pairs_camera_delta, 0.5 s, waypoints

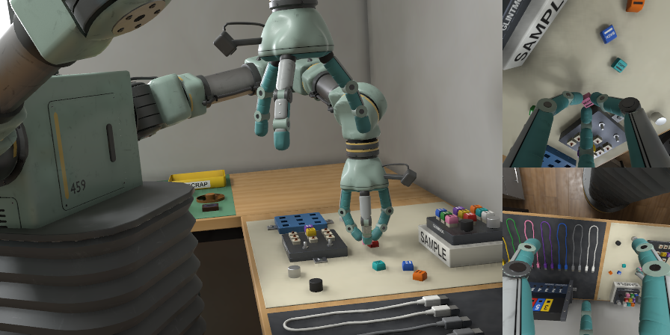R 65 -49 729, 8 98 18, 36 -20 91, 142, tips 0 -82 147, 71 41 147, -71 41 147. L 218 126 1067, 9 98 18, -19 19 -96, 15, tips 0 16 146, 13 -7 147, -14 -8 146. Base. Camera 374, -9 -98 -18

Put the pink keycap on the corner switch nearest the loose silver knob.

R: position x=+0 y=+0 z=+0 rotation rx=-0.1 ry=+0.0 rz=+0.0 | L: position x=-117 y=-14 z=+41 rotation rx=-1.3 ry=-12.4 rz=-2.0 grip=-15 thumb thumb_x=+0 thumb_y=-5 thumb_z=-2 index index_x=-8 index_y=+4 index_z=-4 middle middle_x=+8 middle_y=+4 middle_z=-4 | base forward=+0 left=+0 turn_left=+0.0
